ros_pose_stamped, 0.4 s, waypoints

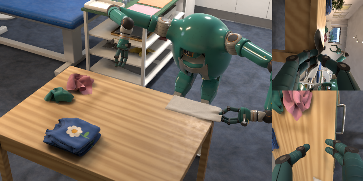R 547 -309 902, 42 0 -91, -91 1 -42, 39, tips 0 -28 146, 12 27 147, -12 27 147. L 585 320 790, 21 -96 -17, 0 -17 98, 0, tips 0 5 143, 12 -7 144, -12 -7 145. Base. Camera 2225 616 1978, -75 -36 -55, -45 89 2
right_pose: {position: {x: 0.5475, y: -0.3086, z: 0.9016}, orientation: {x: -0.687, y: 0.694, z: -0.150, w: 0.153}}
right_gripper: {position: 0.0388}
right_thumb: {thumb_x: 0.0000, thumb_y: -0.0284, thumb_z: 0.1458}
right_index: {index_x: 0.0115, index_y: 0.0275, index_z: 0.1467}
right_middle: {middle_x: -0.0115, middle_y: 0.0274, middle_z: 0.1471}
left_pose: {position: {x: 0.5851, y: 0.3203, z: 0.7904}, orientation: {x: 0.762, y: 0.067, z: 0.079, w: 0.640}}
left_gripper: {position: 0.0000}
left_thumb: {thumb_x: 0.0000, thumb_y: 0.0053, thumb_z: 0.1425}
left_index: {index_x: 0.0115, index_y: -0.0068, index_z: 0.1444}
left_middle: {middle_x: -0.0115, middle_y: -0.0068, middle_z: 0.1446}
base: {forward: 0.0000, left: 0.0000, turn_left: 0.000}

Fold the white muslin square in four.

right_gripper: {position: 0.0386}
right_thumb: {thumb_x: 0.0000, thumb_y: -0.0281, thumb_z: 0.1457}
right_index: {index_x: 0.0115, index_y: 0.0273, index_z: 0.1467}
right_middle: {middle_x: -0.0115, middle_y: 0.0271, middle_z: 0.1471}
left_pose: {position: {x: 0.5850, y: 0.3149, z: 0.7957}, orientation: {x: 0.780, y: 0.064, z: 0.082, w: 0.617}}
left_thumb: {thumb_x: 0.0000, thumb_y: -0.0020, thumb_z: 0.1388}
left_index: {index_x: 0.0115, index_y: -0.0007, index_z: 0.1417}
left_middle: {middle_x: -0.0115, middle_y: -0.0003, middle_z: 0.1417}
